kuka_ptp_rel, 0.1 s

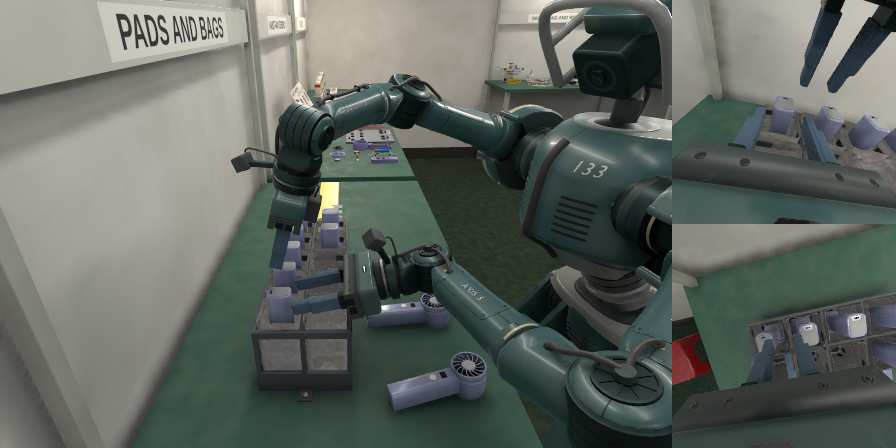R joints 113 -2 -109 51 106 -82 60, 599 9 1019, 26 -5 -96, -17 -99 1, 28. L joints 80 33 -95 115 -1 -73 91, 569 50 965, 96 -17 -22, -18 -98 -1, 52. Torso joints 321. Base. Camera 592 571 1351, -14 -88 -45, -99 16 -2

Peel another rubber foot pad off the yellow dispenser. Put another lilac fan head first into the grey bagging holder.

R: PTP_REL {A1 1.62, A2 4.83, A3 -0.83, A4 6.41, A5 -0.04, A6 1.54, A7 0.96}
L: PTP_REL {A1 1.12, A2 -0.95, A3 1.39, A4 2.95, A5 5.49, A6 -3.88, A7 -1.25}
SET_torso({t1 -1.2})
